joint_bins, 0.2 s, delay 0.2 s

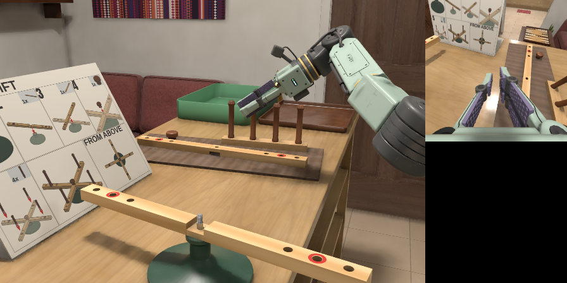R joints -75 101 65 123 121 95 -78, 747 180 170, 68 45 -58, 56 -83 1, 14. Torso joints 549. Base. Camera 203 993 400, 60 -74 -31, -78 -62 0

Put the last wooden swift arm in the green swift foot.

139 122 139 118 137 109 140 102 131 128 128 128
